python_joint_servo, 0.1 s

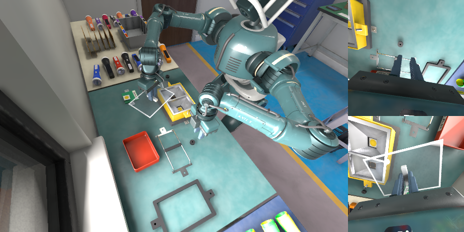R joints 105 7 -100 71 -74 88 -56, 508 5 131, 0 -1 -100, 88 48 -1, 12. L joints 101 60 -90 113 99 -97 53, 414 262 136, 0 1 -100, 1 100 1, 22. Torso joints 246. Base. Camera 677 506 690, -30 -52 -80, -90 44 5
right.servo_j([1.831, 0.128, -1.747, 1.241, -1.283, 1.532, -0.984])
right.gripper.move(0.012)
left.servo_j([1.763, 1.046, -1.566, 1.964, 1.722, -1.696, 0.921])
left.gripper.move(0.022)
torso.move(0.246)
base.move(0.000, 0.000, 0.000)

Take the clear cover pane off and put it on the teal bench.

right.servo_j([1.822, 0.094, -1.760, 1.139, -1.284, 1.533, -0.895])
right.gripper.move(0.007)
left.servo_j([1.762, 1.046, -1.566, 1.962, 1.723, -1.695, 0.919])
